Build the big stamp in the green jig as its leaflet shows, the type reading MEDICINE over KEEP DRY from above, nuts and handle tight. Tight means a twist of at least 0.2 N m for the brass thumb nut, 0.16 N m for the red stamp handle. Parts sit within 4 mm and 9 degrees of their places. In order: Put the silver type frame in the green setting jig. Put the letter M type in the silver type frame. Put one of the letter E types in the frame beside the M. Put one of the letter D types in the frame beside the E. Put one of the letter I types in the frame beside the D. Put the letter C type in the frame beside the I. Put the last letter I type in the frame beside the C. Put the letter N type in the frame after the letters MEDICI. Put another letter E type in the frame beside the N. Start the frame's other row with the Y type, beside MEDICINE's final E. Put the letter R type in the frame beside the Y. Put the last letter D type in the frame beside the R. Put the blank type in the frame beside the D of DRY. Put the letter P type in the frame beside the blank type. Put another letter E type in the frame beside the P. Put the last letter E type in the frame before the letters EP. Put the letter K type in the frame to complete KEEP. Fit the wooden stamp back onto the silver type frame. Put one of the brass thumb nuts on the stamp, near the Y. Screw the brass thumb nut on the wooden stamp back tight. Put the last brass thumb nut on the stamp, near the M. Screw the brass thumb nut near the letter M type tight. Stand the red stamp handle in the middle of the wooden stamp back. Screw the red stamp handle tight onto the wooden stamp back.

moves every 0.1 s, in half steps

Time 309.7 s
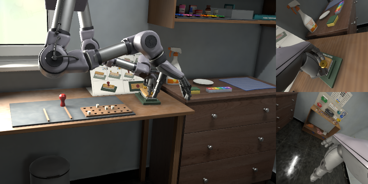C517 R535585530500600500599500514096t515488623i526605624m505606625r484606622l460602603e434555506 L528635704501600499463499407027t515474624i522432626m505433625r489459562l473462556e443566659

L503500501502396503500
L503498501502394503500r500500502l500501502
L503498501501392502500
L503498501501394502500
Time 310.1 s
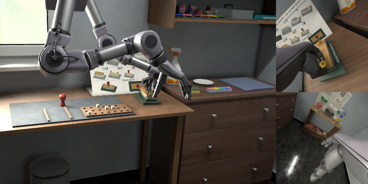C517 R535585530500600500599500514096t515488623i526605624m505606625r484606622l460602603e434555506 L529635704502600499550499414027t515474624i522432626m505433625r489459565l473463559e464560659

L501498502499392503500r500500501l500500501
L501496502499422503500
L498496501501462504500
hold
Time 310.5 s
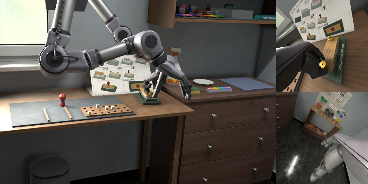C517 R535585530500600500599500514096t515488623i526605624m505606625r484606622l460602603e434555506 L529635704500600500583500445027t515474624i522432626m505433625r489459566l473463559e483548664

hold
Li500501500
L500498500500504500500t500497500i500505500m500504500
L499498498500506500500t500496500i499506500m500505500
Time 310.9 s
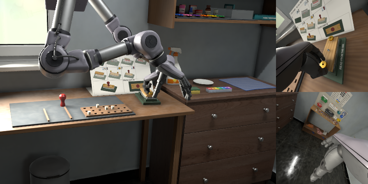C517 R535585530500600500599500514096t515488623i526605624m505606625r484606622l460602603e434555506 L529635704500600500582500443023t515473624i522435626m505435625r489459566l473463559e483548664

L499500498498514501500t500496500i499506500m500505500
L500500500498524501500t500501500i500501499m500505500
L499502498500552500500t500493498i500505498m500503498
L499504498499588498500t501481494i499511496m500508496r500500498l500500498
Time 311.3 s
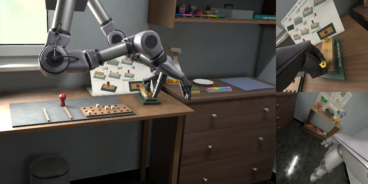C517 R536585530500600500599500514096t515488623i526605624m505606625r484606622l460602603e434555506 L529635704499600500568500427021t516473624i522437625m505438626r489459566l473463559e476553662

L499502498499610498500t502470489i499516495m500512494r500500497
L499500498502616499500t502470489i499516495m500513494l500500497
L499500498502600499500m500514494r500500497
L497500499502578499500i499516494r500500497l500500498
